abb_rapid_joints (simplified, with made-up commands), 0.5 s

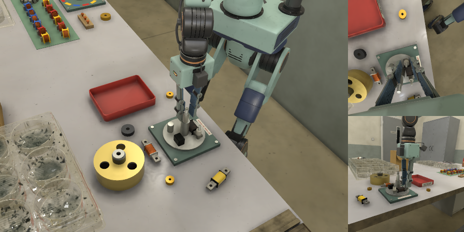R joints 17 37 36 112 -32 42 -29, 473 90 65, -1 -1 -100, -92 40 0, 28. Torso joints 319. Base. Camera 1084 451 755, -59 -39 -71, -59 80 5
MoveAbsJ [17.4,36.7,36.3,111.7,-32.0,42.4,-28.6], v10, fine, tool0;
g_MoveTo 27.8;
Set_torso [319.1];
Set_base [0.0,0.0,0.0];

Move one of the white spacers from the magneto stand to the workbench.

MoveAbsJ [17.1,37.1,35.9,111.8,-32.4,41.9,-28.3], v10, fine, tool0;
g_MoveTo 11.8;
Set_base [0.0,-0.1,0.0];
